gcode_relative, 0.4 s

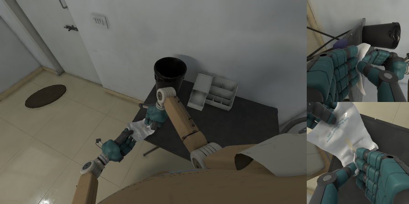R 444 -157 792, -1 26 -97, 89 -44 -12, 0, tips 0 -13 181, 43 6 184, 14 7 184, -14 7 184, -43 6 184. L 431 -5 782, 52 -83 -20, 10 -17 98, 0, tips 0 11 180, 43 -10 184, 14 -10 184, -14 -10 184, -43 -10 184. Camera 86 -26 1552, 55 -20 -81, -35 -94 0

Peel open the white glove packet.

T1 G91 G1 X6.6 Y11.1 Z-2.1 A2.7 B0.3 C-0.1 S0.0
T2 G91 G1 X4.1 Y4.9 Z0.4
